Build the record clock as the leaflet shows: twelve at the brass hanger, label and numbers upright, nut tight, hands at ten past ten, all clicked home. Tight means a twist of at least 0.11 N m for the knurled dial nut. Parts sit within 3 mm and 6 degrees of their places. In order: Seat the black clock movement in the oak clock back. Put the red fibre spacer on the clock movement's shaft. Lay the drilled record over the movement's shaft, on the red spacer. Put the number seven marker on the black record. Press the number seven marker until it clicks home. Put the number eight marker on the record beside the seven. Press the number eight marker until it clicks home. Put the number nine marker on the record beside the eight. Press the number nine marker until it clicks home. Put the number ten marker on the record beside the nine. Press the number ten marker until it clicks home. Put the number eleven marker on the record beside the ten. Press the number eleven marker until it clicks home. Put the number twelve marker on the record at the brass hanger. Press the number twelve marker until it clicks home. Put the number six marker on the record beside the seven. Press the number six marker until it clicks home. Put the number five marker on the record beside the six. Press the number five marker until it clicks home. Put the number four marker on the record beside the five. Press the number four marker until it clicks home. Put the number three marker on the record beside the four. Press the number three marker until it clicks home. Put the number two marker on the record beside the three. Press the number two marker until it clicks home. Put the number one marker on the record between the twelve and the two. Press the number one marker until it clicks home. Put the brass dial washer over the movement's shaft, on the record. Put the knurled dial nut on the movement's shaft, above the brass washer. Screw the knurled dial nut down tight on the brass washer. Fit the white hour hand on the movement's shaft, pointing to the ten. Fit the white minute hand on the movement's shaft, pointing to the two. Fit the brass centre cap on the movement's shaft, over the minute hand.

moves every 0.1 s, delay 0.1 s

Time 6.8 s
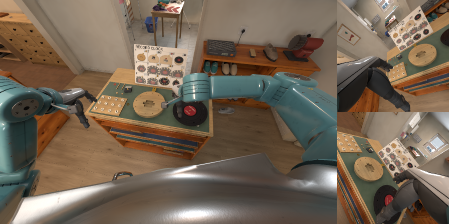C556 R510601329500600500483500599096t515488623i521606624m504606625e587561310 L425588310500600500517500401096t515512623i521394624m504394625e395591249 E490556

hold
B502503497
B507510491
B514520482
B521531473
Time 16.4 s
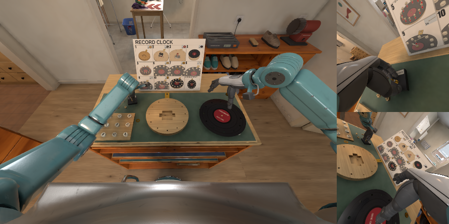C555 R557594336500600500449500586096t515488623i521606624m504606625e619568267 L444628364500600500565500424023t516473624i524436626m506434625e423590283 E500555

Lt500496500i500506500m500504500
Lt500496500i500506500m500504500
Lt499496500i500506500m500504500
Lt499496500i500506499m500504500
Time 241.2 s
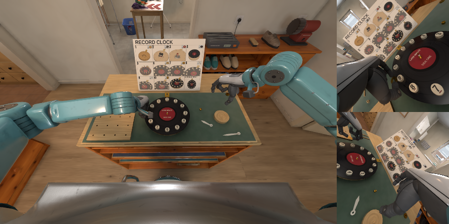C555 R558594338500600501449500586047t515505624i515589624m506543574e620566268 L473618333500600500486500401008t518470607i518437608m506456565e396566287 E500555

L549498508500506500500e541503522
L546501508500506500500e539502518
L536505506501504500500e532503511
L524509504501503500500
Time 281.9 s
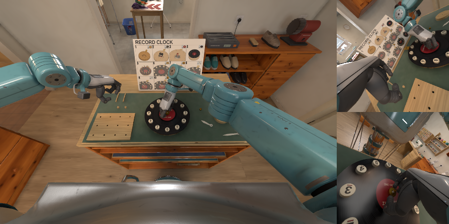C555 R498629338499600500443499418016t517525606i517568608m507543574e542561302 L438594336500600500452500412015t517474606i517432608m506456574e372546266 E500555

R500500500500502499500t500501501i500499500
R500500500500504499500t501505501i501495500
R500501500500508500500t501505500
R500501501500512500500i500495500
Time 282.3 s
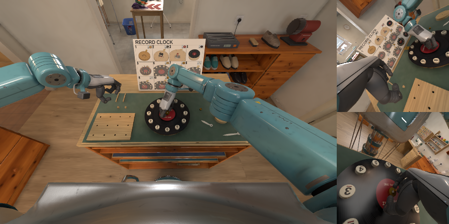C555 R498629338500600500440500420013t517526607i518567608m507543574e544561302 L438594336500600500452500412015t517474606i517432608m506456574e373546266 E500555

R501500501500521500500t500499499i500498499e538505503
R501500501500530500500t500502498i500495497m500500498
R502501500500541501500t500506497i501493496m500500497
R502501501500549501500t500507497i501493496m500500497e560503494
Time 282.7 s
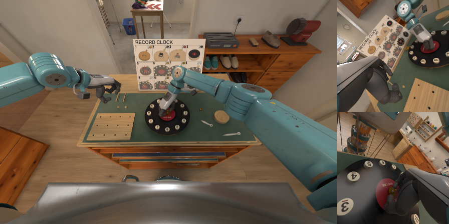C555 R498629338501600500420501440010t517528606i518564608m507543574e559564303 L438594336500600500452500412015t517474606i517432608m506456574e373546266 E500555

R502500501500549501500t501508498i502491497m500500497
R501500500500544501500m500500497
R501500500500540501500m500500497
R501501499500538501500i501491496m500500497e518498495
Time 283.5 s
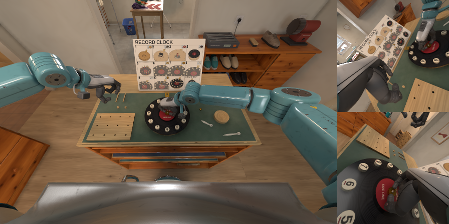C555 R498629338501600500416501555009t517529606i518564608m507543566e584564299 L438594336500600500452500412015t517474606i517432608m506456574e372546266 E500555

R500501500501551500500
R500501500501554500500
R500501500501556500500m500501499e459522497
R500501500501555500500
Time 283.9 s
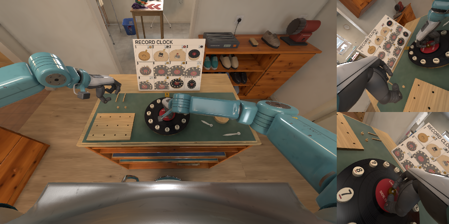C555 R498628338500600500473500596009t517529606i518564608m507543564e577575296 L438594336500600500452500412015t517474606i517432608m506456574e372546266 E500555

R500501500500546499500
R500501500500534499500
R500501500500519499500
hold
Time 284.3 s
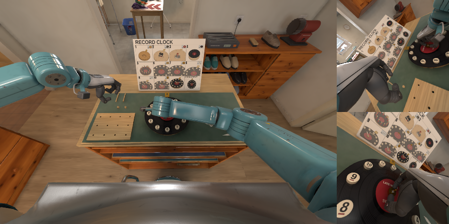C555 R498628337499600500538500593010t517529607i518564608m507544563e560581294 L438594336500600500452500412015t517474606i517432608m506456574e373545266 E500555

hold
R500501501500498499500t501506497i501493496m500501500
R500501501500493499500t500502499i500497499
R501501501500484499500t500499500i500501500m500499500e515494504
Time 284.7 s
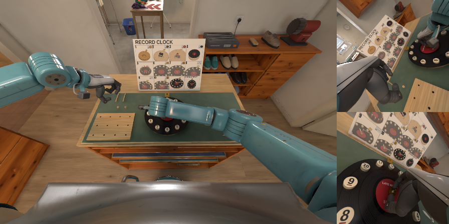C555 R498628337499600501543500590010t517529606i518564608m507544563e559581294 L438594336500600500452500412015t517474606i517432608m506456574e372546266 E500555

R501501502499474499500m500499500
R501501502499460499500t499498500i500502500
R501501501499449499500t499497500i500503500e545484503
R501501501500443500500t499496501i500503500
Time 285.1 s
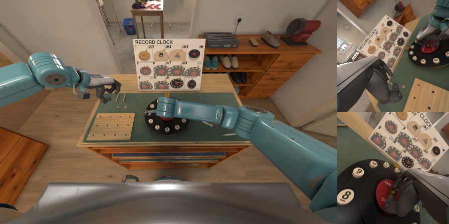C555 R498629338500600500507500600012t517528607i518565608m507544563e568578295 L438594336500600500452500412015t517474606i517432608m506456574e373546266 E500555

R500501500499442500500t500497500e537474505
R500500500499447500500t500499500m500500504
R500499501499453501500t501501499m500500506e513468510
R500499501499458501500i500501499m500499507
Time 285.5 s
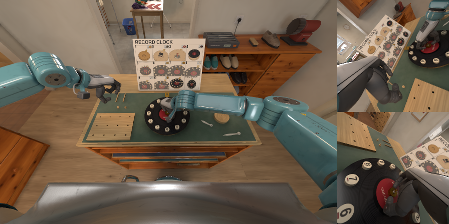C555 R498629338501600500434501575017t516524607i518568608m507544564e583568298 L438594336500600500452500412015t517474606i517432608m506456574e372545266 E500555

R501499502500462501500m500500506
R500500502500464500500m500500505
R500499502500464500500
R499499501500461500500
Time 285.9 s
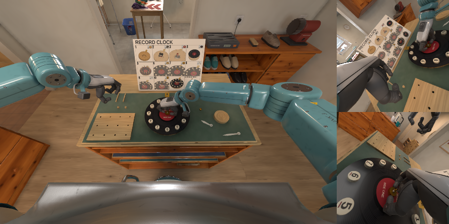C555 R498629338501600500404501527016t517525606i518569608m507543572e582560301 L438594336500600500452500412015t517474606i517432608m506456574e372546266 E500555

R499500500500458500500e470516502
R499500499500455500500
R499501499500452500500
R499500500500452500500
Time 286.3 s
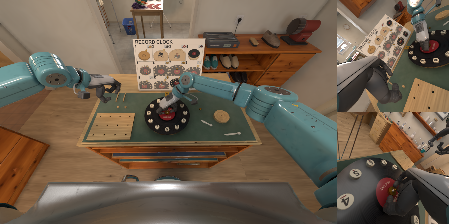C555 R498629338501600500405501468016t517525606i518569607m507543574e570564302 L438594336500600500452500412015t517474606i517432608m506456574e372546266 E500555

R499499500500459500500
R499499500500469499500
R500500499500483499500
hold
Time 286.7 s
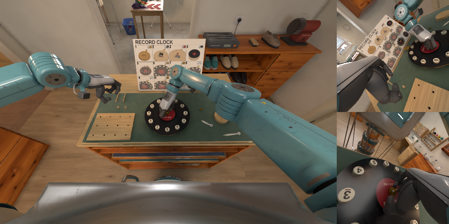C555 R498629338499600500439499421016t517525606i518569607m507543574e545562302 L438594336500600500452500412015t517474606i517432608m506456574e373546266 E500555

hold
hold
hold
hold
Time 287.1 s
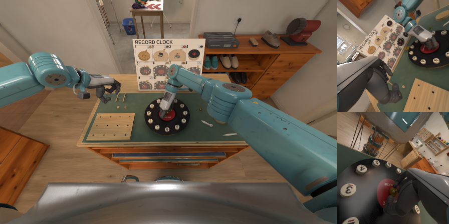C555 R498629338500600500443499418016t517525606i518569607m507543574e541561302 L438594336500600500452500412015t517474606i517432608m506456574e372546266 E500555

R500500501501502500500t501505500i500495500
R500500502501504500500
R501500501500508500500i500495500
R500500500500512500500t500501500i500501500
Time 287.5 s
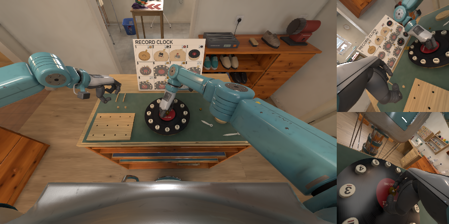C555 R498629338500600501440500420011t518528606i517566608m507543574e544561302 L438594336500600500452500412015t517474606i517432608m506456574e372546266 E500555

R501500501500521500500t500500499i501497499e539505504
R501500501500530500500t500503498i501494497m500500497
R501500500500541500500t500506497i501491496
R501501501500549501500m500500497e559503493
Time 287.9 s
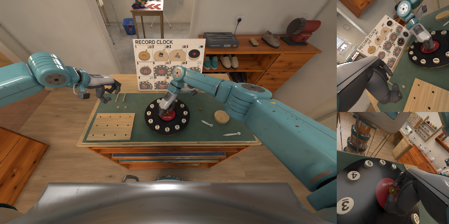C555 R498629338501600501420501440010t518529606i518565607m507543573e559563303 L438594336500600500452500412015t517474606i517432608m506456574e372546266 E500555

R502500501500549501500t501508498i502491497m500500497
R501500501500544501500m500500497
R501501500500540501500m500500497
R501501499500538501500m500500497e519498495
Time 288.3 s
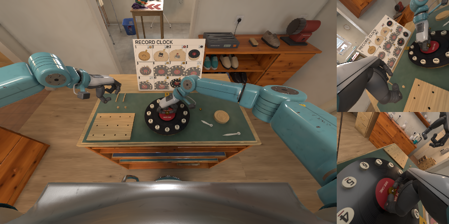C555 R498629338502600501400502503009t517529606i518564608m507544569e578563301 L438594336500600500452500412015t517474606i517432608m506456574e372546266 E500555

R500501499500537501500
R500501499500538501500m500500497
R500501500500542501500
R500501500500547500500
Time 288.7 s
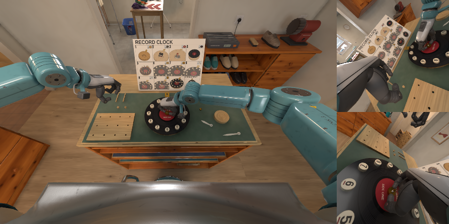C555 R498629338501600500416501555009t517530606i518564608m507544565e584564299 L438594336500600500452500412015t517474606i517432608m506456574e372546266 E500555

R500501501501551500500m500501499
R499501501501554500500
R500501500501556500500e458521497
R499501501500555499500
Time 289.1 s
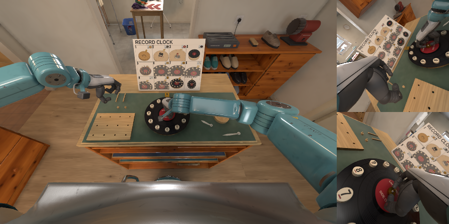C555 R498629338500600500473500596010t517529606i519564608m507544563e577575296 L438594336500600500452500412015t517474606i517432608m506456574e372546266 E500555

R499501501500546499500
R499501501501534499500
R500501501501519499500
R500501501500508499500
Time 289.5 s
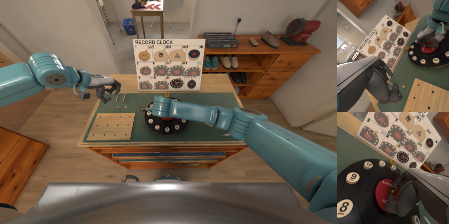C555 R498629338499600500538500593010t516529607i518563608m507545563e560580295 L438594336500600500452500412015t517474606i517432608m506456574e372546266 E500555

hold
hold
R500500500500500500500
hold
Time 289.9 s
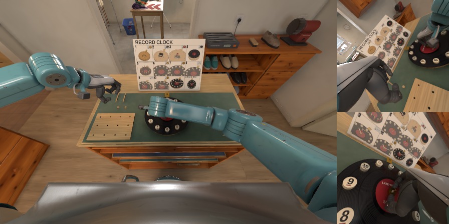C555 R498629338500600501544499590010t516529607i518564608m507545563e558581294 L438594336500600500452500412015t517474606i517432608m506456574e372546266 E500555

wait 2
R500500500500500500500
hold
Rt503508496m500501499
hold
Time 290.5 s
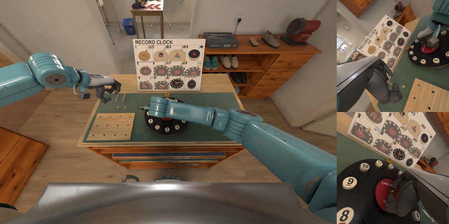C555 R499629337499600501544499590010t517529607i518564608m507545563e559581294 L438594336500600500452500412015t517474606i517432608m506456574e372546266 E500555

Rt502506497i500494497
R499501502500497499500t500502499i500498499m500499501
R499501503499492499500t499499500i500501500
R500501503499484499500t499498500
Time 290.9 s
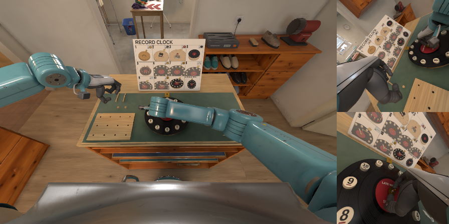C555 R498629337499600501543499590010t518529606i518564608m507545563e559581294 L438594336500600500452500412015t517474606i517432608m506456574e372546266 E500555

R500501502500474499500t499498500i500502500
R501501501500461500500t499497500i500503500e537489504
R501501501499449500500t499497500i500503500
R501501501499443500500t499497500
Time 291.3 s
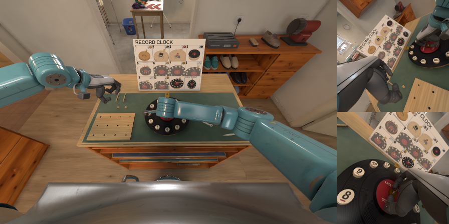C555 R498629338500600500507500600014t517526607i518566608m507544563e568578295 L438594336500600500452500412015t517474606i517432608m506456574e373546266 E500555

R500500500500443500500i500501500e537474505
R500500500500448501500t501501500i500501500m500500502
R501500500499453501500m500500506e514468510
R501499500499457501500i499500499m500499507
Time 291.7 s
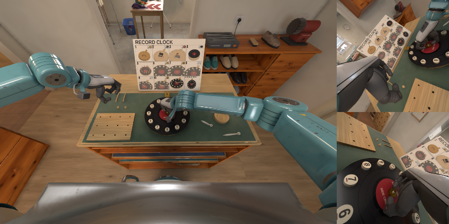C555 R498629338501600500434501575017t516524607i518568608m507544564e583569297 L438594336500600500452500412015t517474606i517432608m506456574e372546266 E500555

R501499502500461501500m500500506
R500499502500464500500m500500505
R499499502500464500500
R499499501500460500500
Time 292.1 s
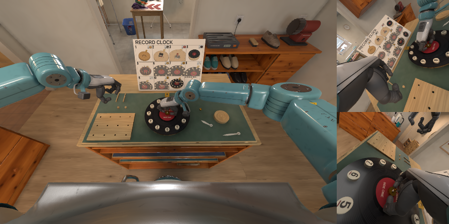C555 R498629338501600500404501527016t517525607i517568608m507544572e582560301 L438594336500600500452500412015t517474606i517432608m506456574e372546266 E500555

R499500499500457500500e469516502
R499500499500455500500
R499501499499453500500
R499500500500454500500
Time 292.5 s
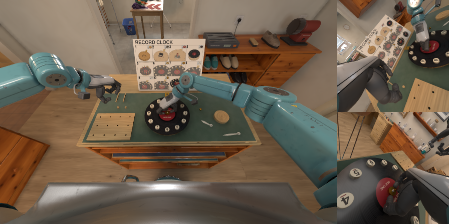C555 R498629338501600501406501467015t517525607i517568608m507544574e570565302 L438594336500600500452500412015t517474606i517432608m506456574e372546266 E500555

R499500499500461500500
R500500500500470499500
R500499500501483499500
R500499500501493499500
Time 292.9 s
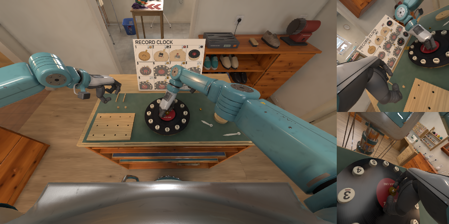C555 R498629338499600499438499422016t517525607i517568608m507544574e544562302 L438594336500600500452500412015t517474606i517432608m506456574e372546266 E500555

hold
hold
hold
R501500500500502499500t500503500i500497500
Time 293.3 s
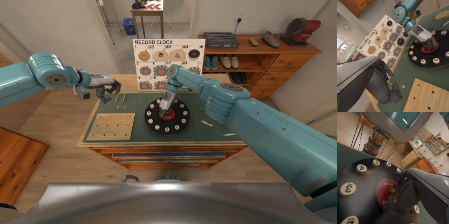C555 R498629338499600500443499418016t517525607i517568608m507544574e540561301 L438594336500600500452500412015t517474606i517432608m506456574e372546266 E500555

R501500500500505499500t501505500i501495500
R501501500500508500500
R501501500500512500500i500501500
R501501501500520500500t500499499i500498499e541506503
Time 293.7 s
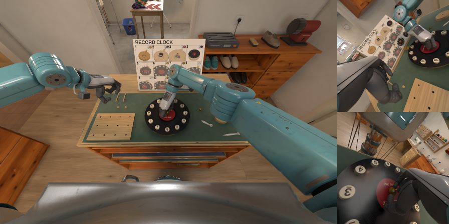C555 R498629338500600500438500422011t517529607i518565608m507544574e545562302 L438594336500600500452500412015t517474606i517432608m506456574e372546266 E500555

R501501501500530500500t500502498i501494498m500500498
R501500501500542500500t500505497i501491496m500500497
R502500501501550501500t500506498m500500497e561503493
R502500501501548501500t501508498i502491497m500500497
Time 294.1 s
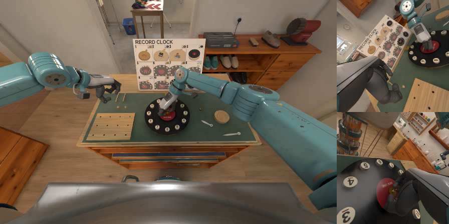C555 R498629338502600500411502454010t517529606i518564607m507544572e565564303 L438594336500600500452500412015t517474606i517432608m506456574e372545266 E500555

R502500501500543501500m500500497
R502501501500540501500t501507497m500500497
R502501500500539501500i501491496m500500497e520498495
R501501499500537501500m500500497
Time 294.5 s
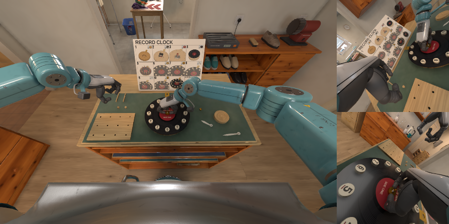C555 R498629338502600500401501517009t518530606i519564608m507544568e581562301 L438594336500600500452500412015t517474606i517432608m506456574e373546266 E500555

R501501499500538501500
R501501500500542500500m500500497
R500501501501547500500
R500501501501551500500
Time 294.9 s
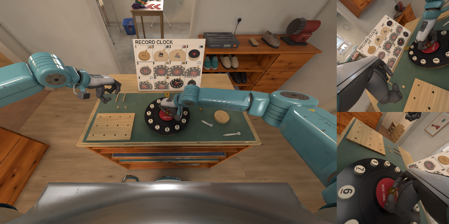C555 R499629338501600499426501567009t518530606i518564608m507544565e584566298 L438594336500600500452500412015t517474606i517432608m506456574e372546266 E500555

R500501501501554500500
R500501501501556500500e459521497
R500501501501555499500m500501499
R500501501501546499500
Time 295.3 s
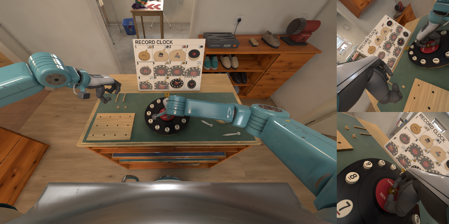C555 R499629338499600500493500600009t517529606i518564608m507544563e572577296 L438594336500600500452500412015t517474606i517432608m506456574e372546266 E500555

R501501501500534499500
R501501501500519499500
hold
R501501502500502499500
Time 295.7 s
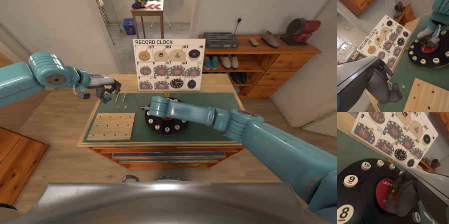C555 R499629337499600500542500591010t517529606i518564608m507545562e559581294 L438594336500600500452500412015t517474606i517432608m506456574e373546266 E500555

hold
hold
R500500501500500500500
hold
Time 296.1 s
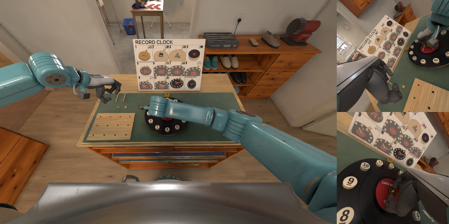C555 R499629337499600500544500590010t517529606i518564608m507545562e558581294 L438594336500600500452500412015t517474606i517432608m506456574e373546266 E500555

hold
hold
R500500500500500500500
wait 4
R500501501500497499500t501504498i500496498
R501501502500492499500t499500500i500499500
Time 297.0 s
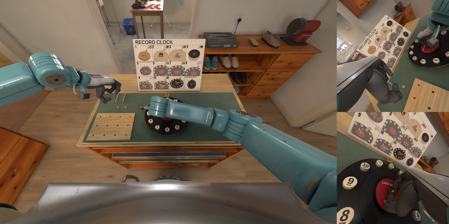C555 R499629337499600500544500590010t517529606i518564608m507545562e559582293 L438594336500600500452500412015t517474606i517432608m506456574e372546266 E500555

R501501502500484499500t500499500i500501500
R501501502500475499500t499498500i500502500
R501501502500460500500t500497500i500503500e537489504
R501501501500448500500t500497501i500503500
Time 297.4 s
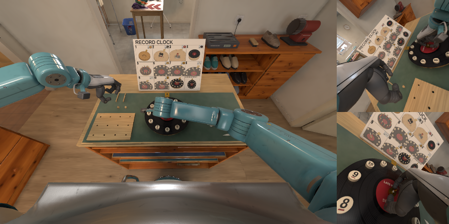C555 R499629338500600500523500597012t517528606i518565608m507545562e564581294 L438594336500600500452500412015t517474606i517432608m506456574e373546266 E500555

R501501501500443500500t499497500
R500500500499443500500e536474505
R500500500499448500500t500500499m500499504
R500500500499454501500e514468511
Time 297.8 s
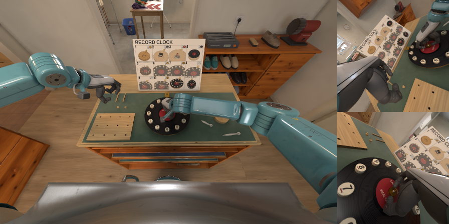C555 R498629338501600500448501586017t517524607i518568608m507545562e581572296 L438594336500600500452500412015t517474606i517432608m506456574e372546266 E500555

R500500500499457501500m500499505
R501499502500461501500i499501500
R500499502500463501500
R499499502500463500500m500500502
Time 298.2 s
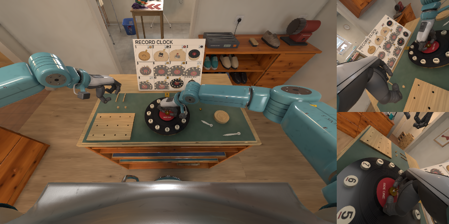C555 R499629338501600500408501539016t517525606i518568608m507544568e583561300 L438594336500600500452500412015t517474606i517432608m506456574e372546266 E500555

R499500501500460500500m500500504
R499500499500457500500m500500504
R499500499500455500500m499500503
R499500500500452500500m499500502
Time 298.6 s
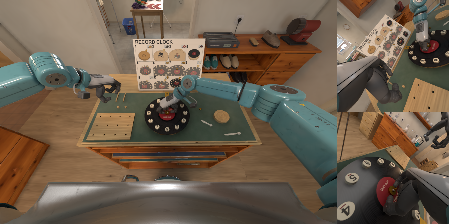C555 R499629338501600501402501483016t517525606i517569608m507543572e574563302 L438594336500600500452500412015t517474606i517432608m506456574e372546266 E500555

R499500500500453500500
R499499499500461500500m500500501
R499500499500471499500
R500500500500484499500
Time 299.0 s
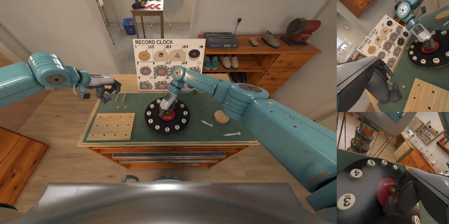C555 R498629338499600500431499427016t517525606i517569608m506543574e551562303 L438594336500600500452500412015t517474606i517432608m506456574e373546266 E500555

hold
R502500501501499498500
hold
hold
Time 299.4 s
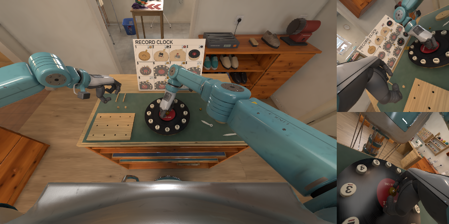C555 R498629338500600500443500418016t517525606i517569608m506543574e541561302 L438594336500600500452500412015t517474606i517432608m506456574e372546266 E500555

R500500500500502500500t500503501i500496500
R500500500500504500500t501505500i501495500
R500500500500508500500i501495500
R500500500500512500500i500499500
